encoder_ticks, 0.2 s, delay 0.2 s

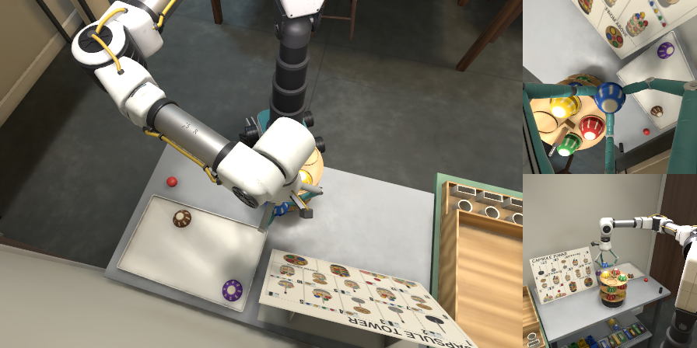R joints 82 50 -84 88 -96 89 -41, 559 -238 191, 0 0 -100, -20 -98 0, 48, tips 0 -29 169, 27 16 170, -27 16 170. Torso joints 419. Base. Camera 764 -328 879, -40 10 -91, 27 96 -1
2984,2616,1094,3046,956,3065,1584,48,0,-29,169,27,16,170,-27,16,170,419,0,0,2048

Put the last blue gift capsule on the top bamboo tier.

3023,2563,1117,3150,992,3135,1806,34,0,-23,166,16,10,165,-16,10,165,419,0,0,2048
